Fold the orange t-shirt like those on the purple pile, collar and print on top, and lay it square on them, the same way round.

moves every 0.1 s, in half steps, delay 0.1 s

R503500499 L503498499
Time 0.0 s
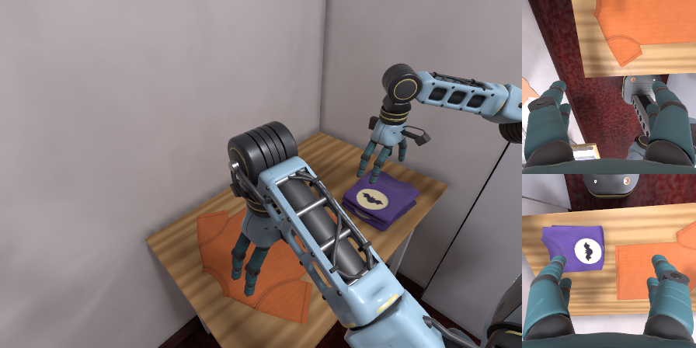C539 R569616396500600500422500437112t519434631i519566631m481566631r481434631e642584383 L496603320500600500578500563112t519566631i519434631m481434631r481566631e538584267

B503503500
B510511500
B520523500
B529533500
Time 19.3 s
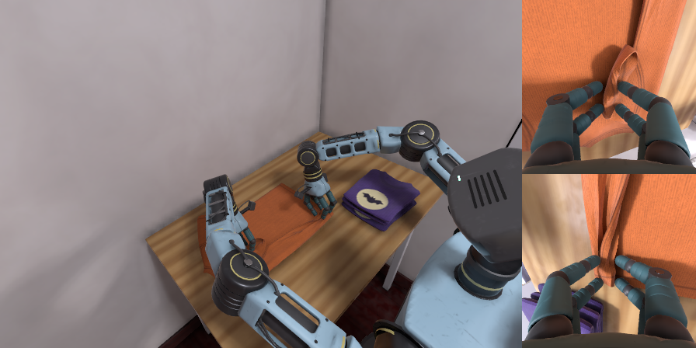C539 R536677414520595478436530571032t519475631i519523631m481523631r481477631e599610412 L470677379520595478564470429032t519525631i519477631m481477631r481523631e480618317

R496496507511500509500t500499500i500503500m500503500r500497500 L494498506510498507500t500501500i500497500m500496500r500503500
R494496506511500509500 L496500507509500508500m500501500
R494496506511500509500 L496498507511500509500
R494498506509500508500 L497498505511500509500
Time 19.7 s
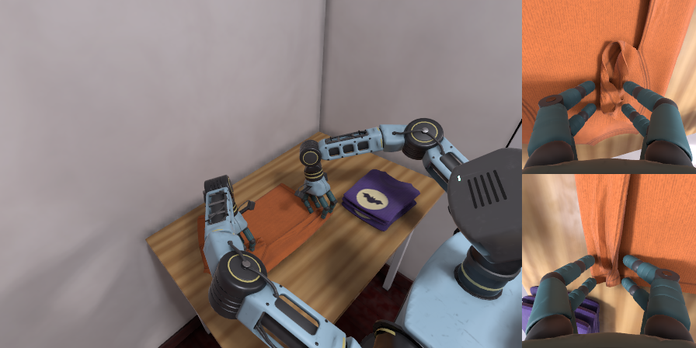C539 R535677415515597483434522572037t519474631i519527631m481527631r481473631e601609412 L468677380515597483565477428037t519527631i519474631m481473631r481527631e479616315

R496498507509500508500 L495498504509500508500
R497498505509500508500 L495498504507500507500
R497498505508500506500 L495498504507500507500
R498498503507500504500 L498498503
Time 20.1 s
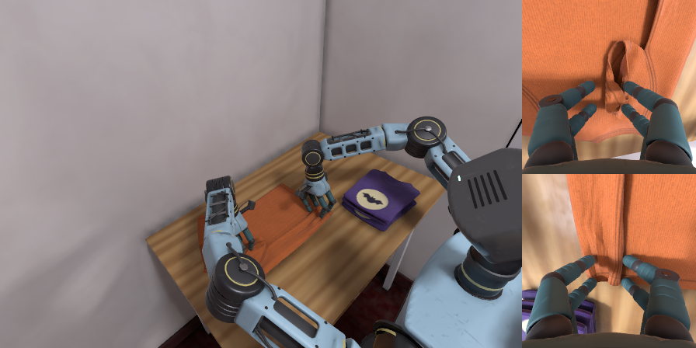C539 R534677416510599488434516573037t519474631i519526631m481527631r481474631e603608412 L467677381511599488566484427037t519526631i519474631m481474631r481526631e478615313

R500498500503500502500
hold
hold
R500500500502500504500 L500500500505500503500
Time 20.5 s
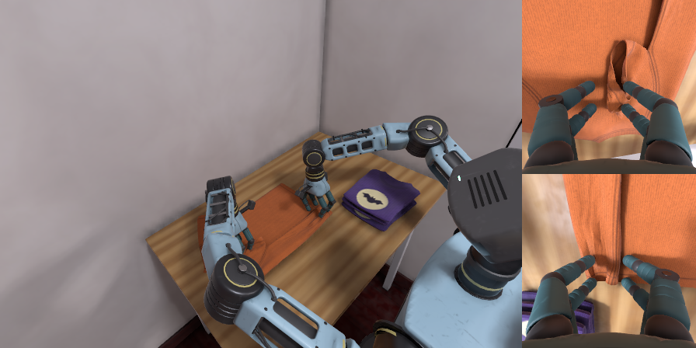C539 R533677417509599490434514573037t519474631i519526631m481527631r481474631e603608412 L467677382510599489566485427037t519526631i519474631m481474631r481526631e478615313

R499502502507500507500 L499502502508500506500
R498502503511500509500 L498502503511500509500
R498500503511500509500 L497502505512500511500
R498500503512502511500 L496502507512500511500
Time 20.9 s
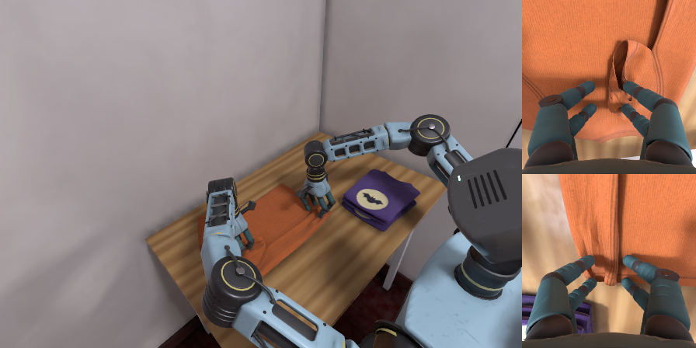C539 R533677417505600494433508574037t519474631i519526631m481527631r481474631e605607412 L466677382505600494567492426037t519526631i519474631m481474631r481526631e477614310

R497500505511502509500 L493502507512500511500
R497502505509500508500 L492502509509500508500
R494500508 L491500511507500504500
R493500510 L489500512503500502500
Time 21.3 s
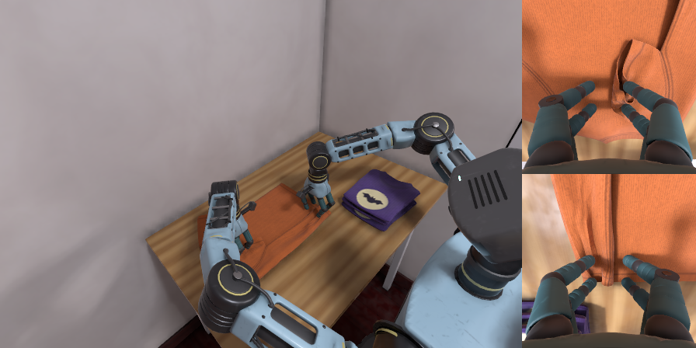C539 R532677418500600499433501574037t519474631i519526631m481527631r481474631e606606413 L465678384500600500567500426037t519526631i519474631m481474631r481526631e476614309

R492500509 L487500515
R491500511 L484500516
R491500511 L486500517e514506526
R489500512 L486498517
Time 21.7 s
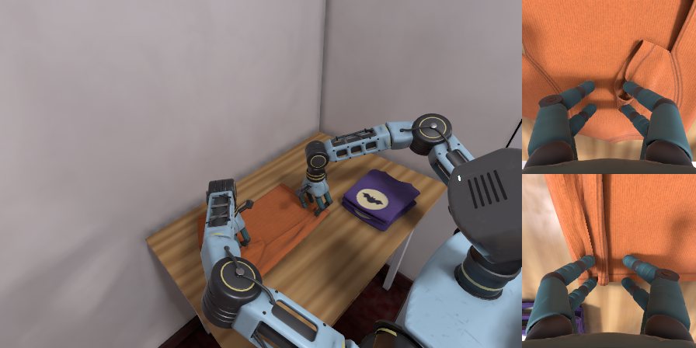C539 R530677420500600499433501574037t519474631i519526631m481527631r481474631e605607413 L462678387500600500567500426037t519526631i519474631m481474631r481526631e477615312

R489500512 L486498517
R489500512 L484498516
R491500511 L484500516
R491500511 L484500516
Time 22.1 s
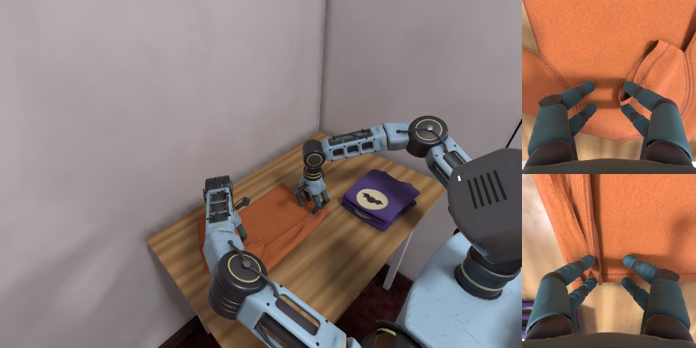C539 R528678423500600499433501574037t519474631i519526631m481527631r481474631e603608412 L459678390500600500567500426037t519526631i519474631m481474631r481526631e479616316

R491498511 L487498515
R492498512 L488498514
R493496510 L492496512
R492490509 L493490510
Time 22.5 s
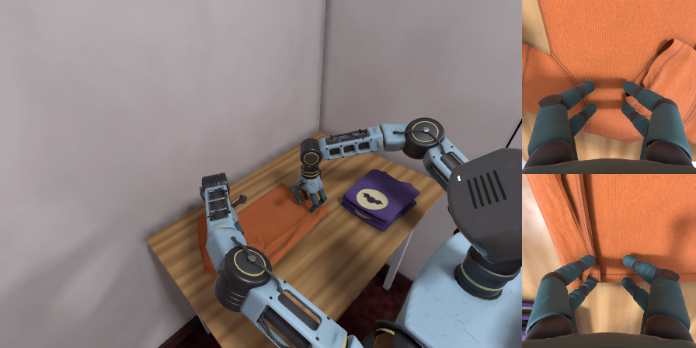C539 R526677425500600499433501574037t519474631i519526631m481527631r481474631e601609412 L457678393500600500567500426037t519526631i519474631m481474631r481526631e481618320

R493484507 L494482508
R493478507 L494476506
R496474507 L494472506
R496470507 L497470505
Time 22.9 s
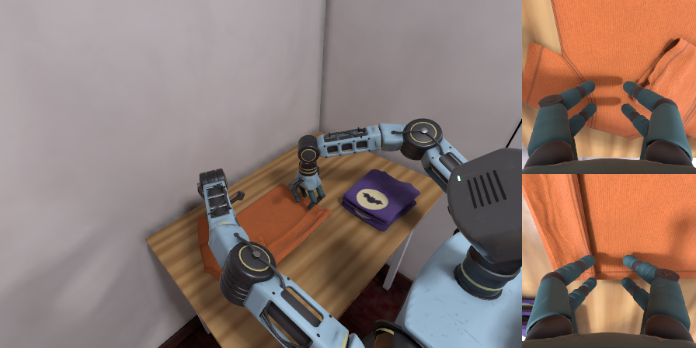C539 R525674426500600499433501574037t519474631i519526631m481527631r481474631e599609411 L455674394500600500567500426037t519526631i519474631m481474631r481526631e483619323

R497472505e491490492 L497472505
R498480503 L499480502
hold
hold
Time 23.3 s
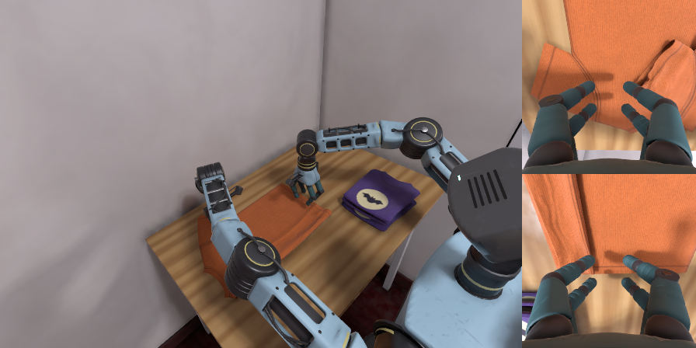C539 R524671427500600499433501574037t519474631i519526631m481527631r481474631e599607410 L455671395500600500567500426037t519526631i519474631m481474631r481526631e485618325

hold
R501496498 L502496497
R501488498e497492501 L502488497e504492505
R501472498e497476501 L502472497e504476505
R503454499e497458501 L502454497e506458506
